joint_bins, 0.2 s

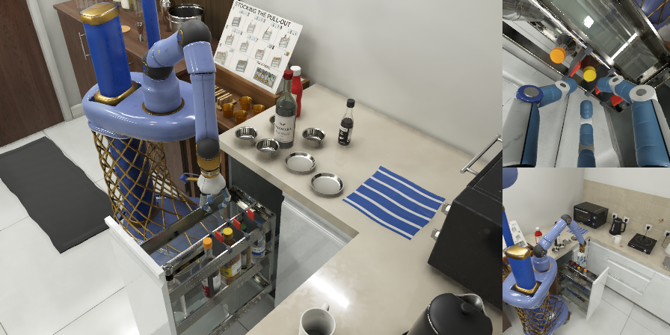R joints 25 48 -15 108 27 28 -139, 414 -258 415, 0 2 -100, 18 98 2, 30, tips 0 -22 146, 21 12 146, -19 11 146. Torso joints 578. Base. Camera 980 -1163 1480, -33 69 -65, 90 43 1

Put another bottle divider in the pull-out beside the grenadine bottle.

115 105 131 154 121 121 129 47 128 128 129 126 127 128 129 127 128 128 128 128 128
